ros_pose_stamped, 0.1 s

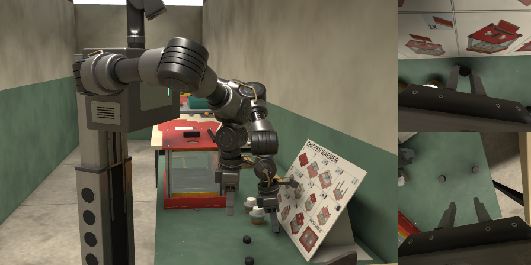R 480 -180 143, 0 0 -100, 33 -94 0, 41. L 570 14 19, 19 5 -98, 27 -96 0, 25. Base. Camera 819 -1126 566, -41 89 -20, 91 42 0
right_pose: {position: {x: 0.4797, y: -0.1805, z: 0.1433}, orientation: {x: -0.986, y: -0.168, z: 0.001, w: 0.001}}
right_gripper: {position: 0.0415}
left_pose: {position: {x: 0.5702, y: 0.0139, z: 0.0189}, orientation: {x: -0.986, y: -0.134, z: -0.100, w: 0.014}}
left_gripper: {position: 0.0248}
base: {forward: 0.0000, left: 0.0000, turn_left: 0.000}

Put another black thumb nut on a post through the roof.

right_pose: {position: {x: 0.4801, y: -0.1804, z: 0.1432}, orientation: {x: -0.986, y: -0.168, z: 0.001, w: 0.001}}
left_pose: {position: {x: 0.5692, y: 0.0138, z: 0.0242}, orientation: {x: -0.985, y: -0.139, z: -0.100, w: 0.015}}
left_gripper: {position: 0.0007}
base: {forward: 0.0003, left: 0.0000, turn_left: 0.000}
